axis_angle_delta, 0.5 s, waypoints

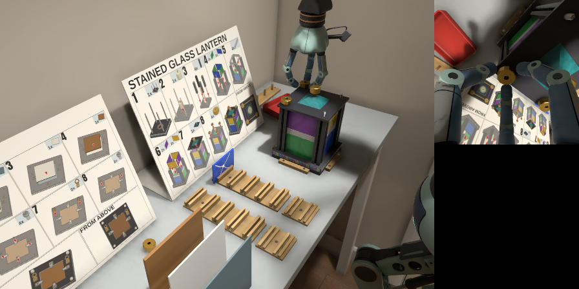R 372 -108 962, 0 0 -100, -6 100 0, 32, tips 0 -24 146, 21 12 146, -21 12 147. Base. Camera 158 774 1396, 39 -71 -58, -89 -46 -3

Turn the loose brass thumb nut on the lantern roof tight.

position: 0.0 0.0 0.0; rotation: 0.00 0.00 1.00 52.8; gripper: 2.2; thumb: 0.0 0.5 0.0; index: -0.4 -0.2 0.0; middle: 0.5 -0.3 0.0
base: 0.0 0.0 0.0
